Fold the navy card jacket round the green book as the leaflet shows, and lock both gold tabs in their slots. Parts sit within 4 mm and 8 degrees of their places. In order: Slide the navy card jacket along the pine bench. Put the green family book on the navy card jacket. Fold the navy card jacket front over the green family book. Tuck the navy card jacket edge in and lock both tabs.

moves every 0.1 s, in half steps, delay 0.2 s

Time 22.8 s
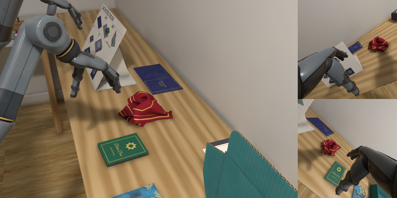C532 R465609434500600500590500545096t517487622i529606624m506607625r482607621e401623375 L426593517499600500410499456096t517513622i529394623m506393625r482393621e351616506

hold
B500500497
B500500488
B500500475
R501500498 B500500461
R501500496 L503500497 B500500450
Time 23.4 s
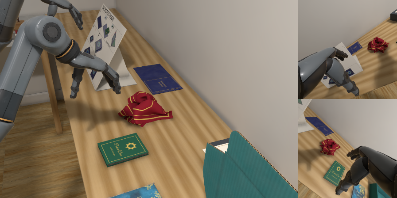C532 R465609432500600500590500543096t517487622i529606624m506607625r482607621e401623375 L428593515499600499410499457096t517513622i529394623m506393625r482393621e352616506

R501500496 B500500441
B500500434
R500500498 L500498498 B500500428
B500500424
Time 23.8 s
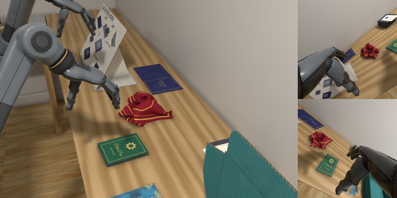C532 R466609414500600500596500528096t517487622i529606624m506607625r482607621e394623368 L442593502499600500404499472096t517513622i529394623m506393625r482393621e364616505

L500500498 B500500421
B500500421
B500500423
B500500427
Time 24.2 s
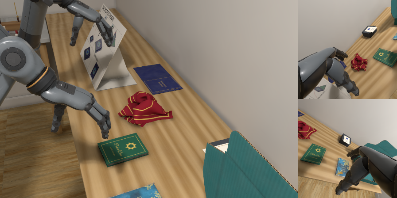C532 R463609387500600500600500506096t517487622i529606624m506607625r482607621e382623359 L459593478499600500400499494096t517513622i529394623m506393625r482393621e384615499

B500500433
B500500441
B500500451
L499500502 B500500462
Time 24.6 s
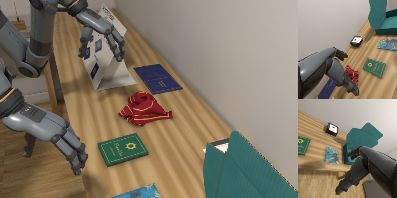C532 R454609363500600500599500485096t517487622i529606624m506607625r482607621e369623353 L470593453499600500401499515096t517513622i529394623m506393625r482393621e401615490

R499500503 B500500474
R500500504 B500500487
R501498504 L500500504 B503500496
B513500501
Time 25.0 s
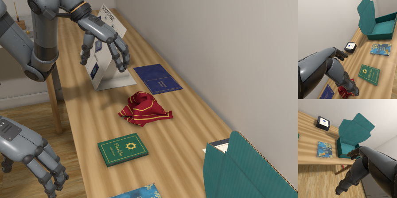C532 R448609353500600500597500475096t517487622i529606624m506607625r482607621e361623351 L473593440499600500403499526096t517513622i529394623m506393625r482393621e409615483

B527500501
B540500501
B550500500
B558500500
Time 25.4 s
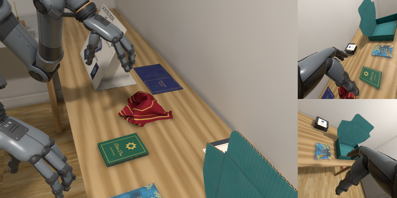C532 R454608351501600500597499474096t517487622i529606624m506607625r482607621e366623349 L479592439500600500403500526096t517513622i529394623m506393625r482393621e415616481

B561500500
B561500500
B557500500
R498500501 B550500500
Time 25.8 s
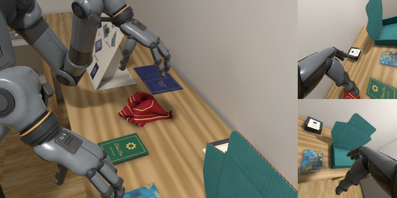C532 R480609345500600500597500474096t517487622i529606624m506607625r482607621e389623343 L504593432499600500403499526096t517513622i529394623m506393625r482393621e437616475

B540500500
B527500500
B513500500
B503500504
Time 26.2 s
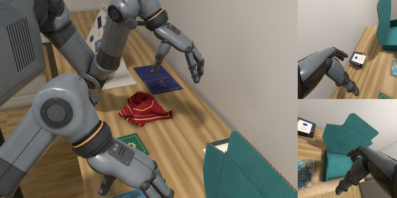C532 R500609339500600500597500474096t517487622i529606623m506607625r482607621e410623338 L524593427499600500403499526096t517513622i529394623m506393625r482393621e459616469

B499500513
B499500525
B499500537
R505502502 L505502502 B500500547
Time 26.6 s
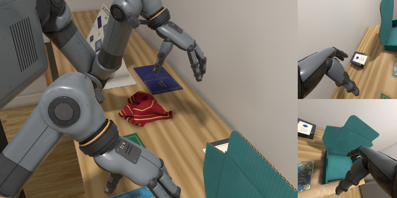C532 R501608341501600500597499477096t517487622i529606623m506607625r482607621e414623337 L524593429499600500403499524096t517513622i529394623m506393625r482393621e461616469

L501500504 B500500556
R499498502 B500500563
R499498502 B500500569
B500500574
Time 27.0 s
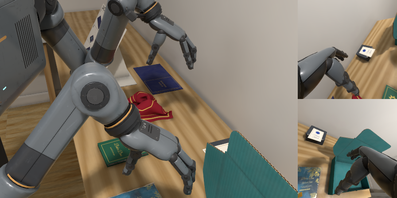C532 R510609357500600500600500491096t517487622i529606623m506607625r482607621e422623339 L519593447499600500400499509096t517513622i529394623m506393625r482393621e451616477

B500500578
L500500502 B500500581
B500500581
L498500500 B500500579
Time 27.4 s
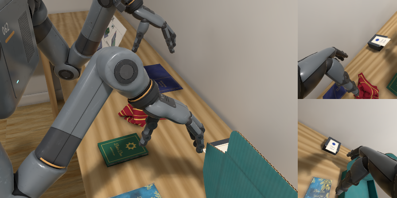C532 R517609382500600500599500513096t517487622i529606623m506607625r482607621e436623346 L506593473499600500401499487096t517513622i529394623m506393625r482393621e434616486

B500500576
B500500571
B500500565
B500500557
